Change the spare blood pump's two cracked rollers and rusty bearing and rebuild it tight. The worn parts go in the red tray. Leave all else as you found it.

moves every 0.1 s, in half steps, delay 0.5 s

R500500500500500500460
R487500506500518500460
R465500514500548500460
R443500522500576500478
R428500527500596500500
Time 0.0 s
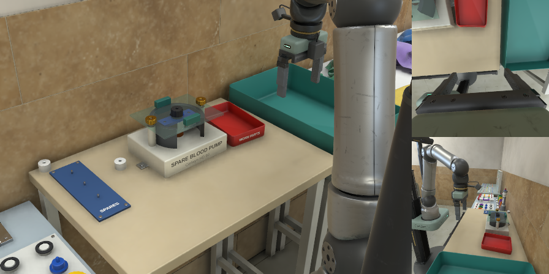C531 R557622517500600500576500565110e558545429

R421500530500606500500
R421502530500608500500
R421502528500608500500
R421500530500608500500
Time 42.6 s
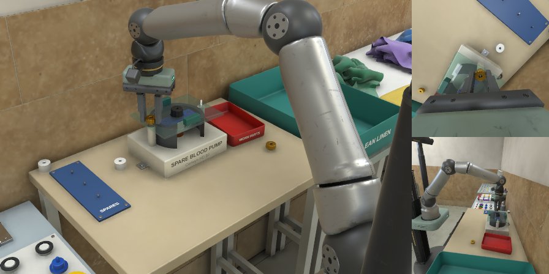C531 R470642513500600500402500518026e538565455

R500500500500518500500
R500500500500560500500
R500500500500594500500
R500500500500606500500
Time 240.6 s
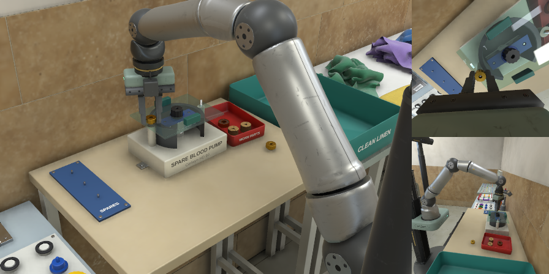C531 R470643513500600500600500499024e524562443

R500500500500604500500
R500500500500602500500
R500500500500602500500
R500500500500578500500
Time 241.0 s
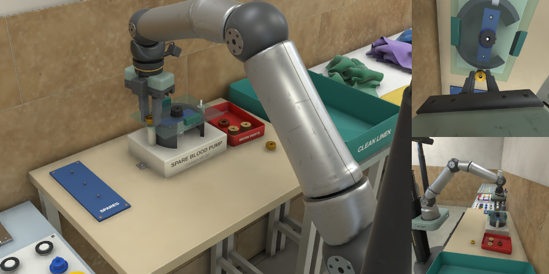C531 R470643513500600500570500429024e520562440

R500500500500538500500
hold
hold
R500500500500500500511
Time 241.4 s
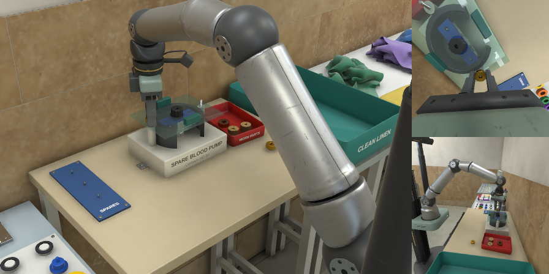C531 R470643513500600500499500400024e516563437

hold
hold
hold
R500500500500492500500
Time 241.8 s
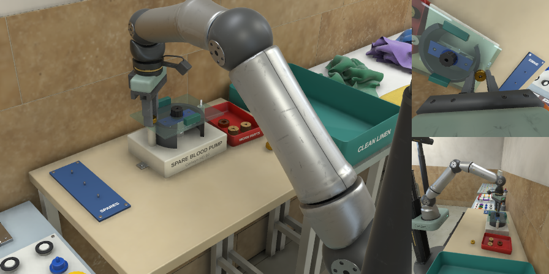C531 R470643513500600500473500404024e515563437

R500500500500456500500
R500500500500418500500
R500500500500400500500
R500500500498398500500
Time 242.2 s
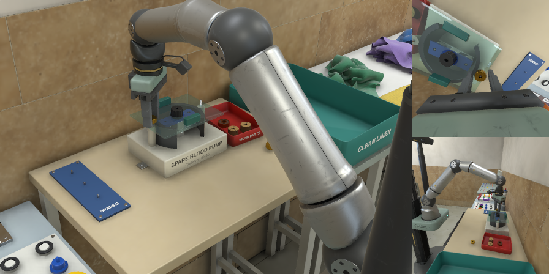C531 R470643513500600500472500404035e515563437

R500500500498398500500
R500500500500398500500
R500500500500398500500
R502500500500398500500
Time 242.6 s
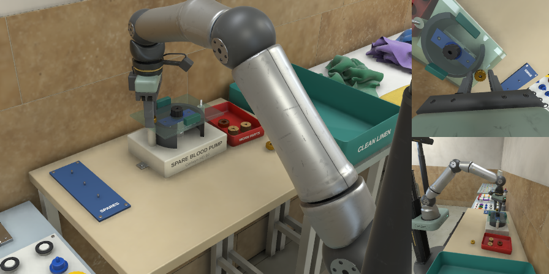C531 R470643513500600500515500401035e517562438

R500500500500398500500
R500500498500398500500
R500500500500398500500
R500498500500398500500
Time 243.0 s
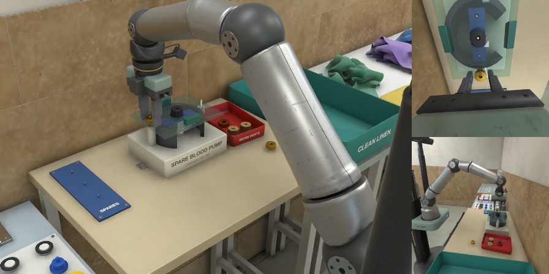C531 R470643513500600500581500441035e521562441

R500498500500398500500
R500500500498398500500
R500500500498398500500
R500500500500398500500
